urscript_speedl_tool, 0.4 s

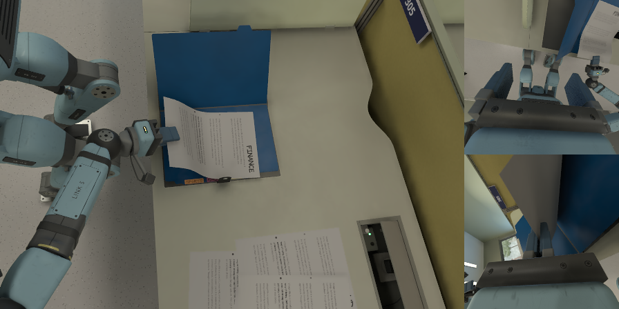R -65 793 346, 85 38 36, -35 92 -15, 2. L -32 438 712, 0 100 0, 14 0 -99, 94. Camera 899, 11 93 35, 99 -11 0

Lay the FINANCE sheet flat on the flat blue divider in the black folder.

speedl(in_tool([0.000, 0.117, 0.055, -0.28, 0.00, 0.02]), a=5) # right
rq_move(246) # right
speedl(in_tool([0.000, 0.000, 0.000, 0.00, 0.00, 0.00]), a=5) # left
rq_move(0) # left
